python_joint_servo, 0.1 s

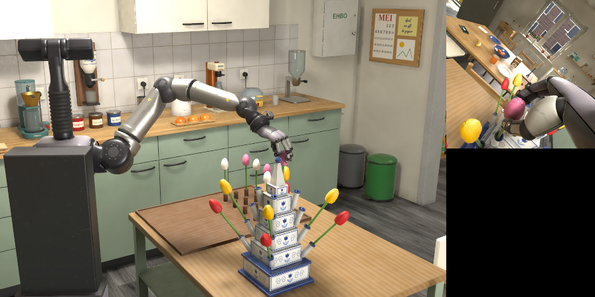R joints 147 29 -107 88 15 -30 45, -21 -696 350, -9 -28 -96, -80 -55 24, 26, tips 13 18 104, 21 56 106, 5 57 106, -8 35 50. Torso joints 823. Base. Camera -1532 -477 833, 96 -2 -28, -2 -100 -1
arm.servo_j([2.561, 0.509, -1.860, 1.532, 0.266, -0.525, 0.794])
arm.gripper.move(0.026)
arm.move_thumb(0.013, 0.018, 0.104)
arm.move_index(0.021, 0.056, 0.106)
arm.move_middle(0.005, 0.057, 0.106)
arm.move_ring(-0.008, 0.035, 0.050)
torso.move(0.823)
base.move(0.000, 0.000, 0.000)

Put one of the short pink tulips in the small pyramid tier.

arm.servo_j([2.560, 0.504, -1.864, 1.518, 0.264, -0.546, 0.795])
arm.gripper.move(0.032)
arm.move_thumb(0.014, 0.014, 0.104)
arm.move_index(0.021, 0.060, 0.106)
arm.move_middle(0.005, 0.060, 0.105)
